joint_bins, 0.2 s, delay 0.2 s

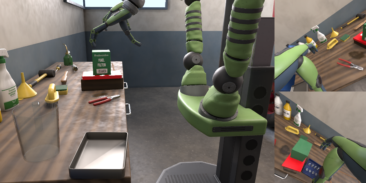R joints -1 -7 14 101 -29 56 18, 520 -264 341, 0 0 -100, 100 0 0, 118, tips 15 -28 141, 23 110 144, 6 110 144. L joints -16 -3 7 111 -40 49 37, 522 189 273, 0 0 -100, -100 0 0, 118, tips 15 51 124, 23 -134 127, 6 -134 127. Torso joints 391. Camera 511 1137 374, -7 -95 -29, -100 8 0

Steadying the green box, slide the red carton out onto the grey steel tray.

126 131 123 126 143 122 99 255 128 128 128 128 128 128 128 128 128 123 127 133 138 124 120 125 255 128 128 128 128 128 128 128 128 128 128
